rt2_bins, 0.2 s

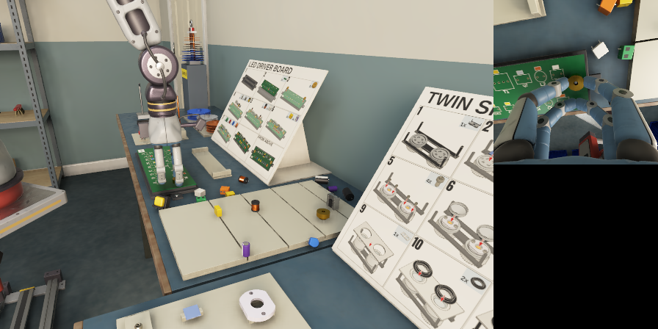R 535 -290 34, 0 -1 -100, -80 -60 0, 18, tips 18 -17 146, 18 18 146, -18 5 142, -18 -5 142. Base. Camera -45 -692 339, 87 32 -37, 35 -94 0

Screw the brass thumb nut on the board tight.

0 129 128 128 128 128 115 248 128 128 128 128 128 128 128 128 128 128 128 128 128 128 128
